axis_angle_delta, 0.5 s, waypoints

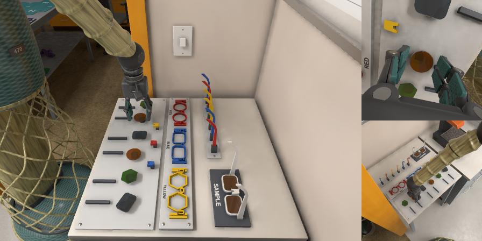R 601 68 33, 0 1 -100, -94 -33 0, 58. Base. Camera 990 -554 592, -26 72 -64, 94 34 0

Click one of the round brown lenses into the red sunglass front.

position: 0.0 0.0 -0.2; gripper: 4.1
base: 0.0 0.0 0.0
